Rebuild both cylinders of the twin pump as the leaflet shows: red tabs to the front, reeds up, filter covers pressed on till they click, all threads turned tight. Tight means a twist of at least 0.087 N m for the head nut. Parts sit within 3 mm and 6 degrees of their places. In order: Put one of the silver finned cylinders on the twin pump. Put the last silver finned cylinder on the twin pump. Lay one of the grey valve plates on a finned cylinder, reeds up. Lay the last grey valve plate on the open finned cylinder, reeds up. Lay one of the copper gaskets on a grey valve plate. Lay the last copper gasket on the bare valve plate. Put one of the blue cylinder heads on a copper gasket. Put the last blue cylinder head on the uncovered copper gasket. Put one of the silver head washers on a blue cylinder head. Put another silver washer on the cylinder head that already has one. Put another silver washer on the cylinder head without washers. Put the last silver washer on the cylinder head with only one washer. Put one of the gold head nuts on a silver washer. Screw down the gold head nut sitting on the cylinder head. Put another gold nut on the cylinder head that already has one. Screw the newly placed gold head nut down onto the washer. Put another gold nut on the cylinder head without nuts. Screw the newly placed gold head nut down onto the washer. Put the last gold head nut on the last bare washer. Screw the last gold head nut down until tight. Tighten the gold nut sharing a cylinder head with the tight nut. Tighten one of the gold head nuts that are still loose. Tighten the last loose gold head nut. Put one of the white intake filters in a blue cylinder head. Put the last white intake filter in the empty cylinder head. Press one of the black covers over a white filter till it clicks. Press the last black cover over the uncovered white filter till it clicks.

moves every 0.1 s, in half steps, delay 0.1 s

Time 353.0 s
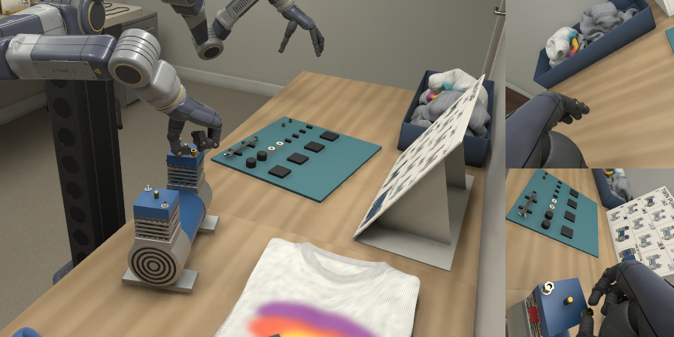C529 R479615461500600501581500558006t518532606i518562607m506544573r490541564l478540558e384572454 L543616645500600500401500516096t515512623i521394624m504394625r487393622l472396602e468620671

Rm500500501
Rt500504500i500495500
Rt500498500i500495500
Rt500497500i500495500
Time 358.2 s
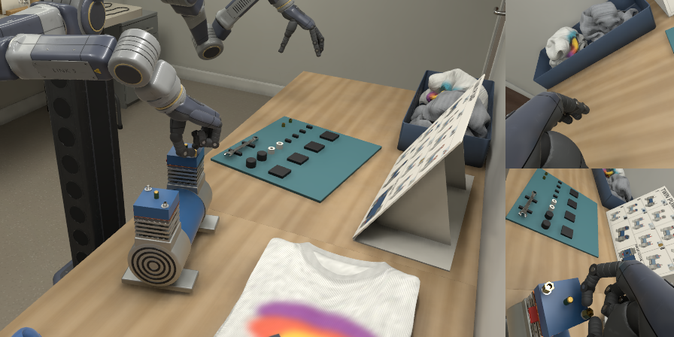C529 R479615461500600501581499558000t510537606i525553607m506545570r490541563l479540556e384572454 L543616645500600500401500516096t515512623i521394624m504394625r487393622l472396602e468620671

Rt506505499i497495498
Rt506505498i497495497
Rt506505497
Rt506506496i496495496
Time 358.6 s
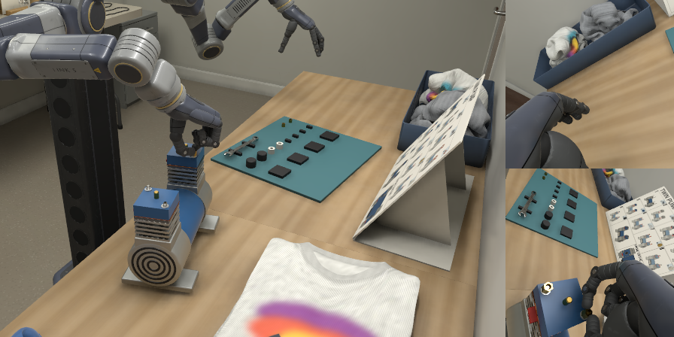C529 R479615461500600501581499558000t512536607i524554608m506545570r490541563l479540556e384572454 L543616645500600500401500516096t515512623i521394624m504394625r487393622l472396602e468620671

Rt506506496
Rt506506496i496495496
Rt506506496
hold
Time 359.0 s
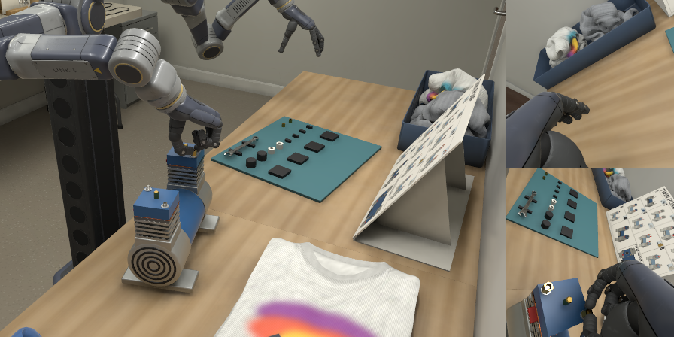C529 R479615461500600501581500558000t516536606i519556608m506545570r490541563l479540556e384572454 L543616645500600500401500516096t515512623i521394624m504394625r487393622l472396602e468620671

Rt504507497
Rt502499500i500502500
Rt501498500i499505500
Rt500497500i500505500
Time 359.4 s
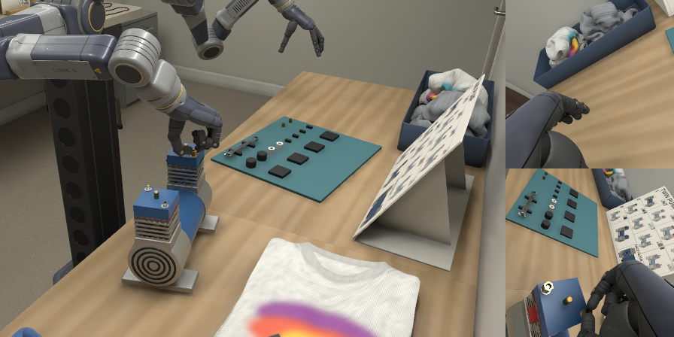C529 R478615461500600501581500559003t519534606i518559608m506545570r490541563l479540556e384572454 L543616645500600500401500516096t515512623i521394624m504394625r487393622l472396602e468620671

Rt496498500i504503500
Rt492500500i507499500
Rt490502500i508496500
Rt493503500
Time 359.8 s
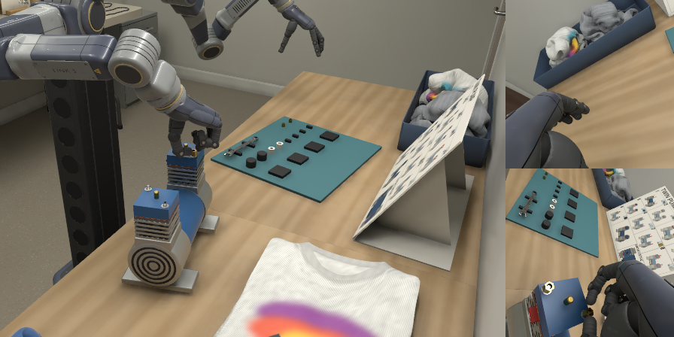C529 R479615461500600501581500558003t510534606i526558608m506545570r490541563l479540556e384572454 L543616645500600500401500516096t515512623i521394624m504394625r487393622l472396602e468620671

Rt498504500i501495499
Rt504507499i497493498
Rt506508498i495492497
Rt506505498
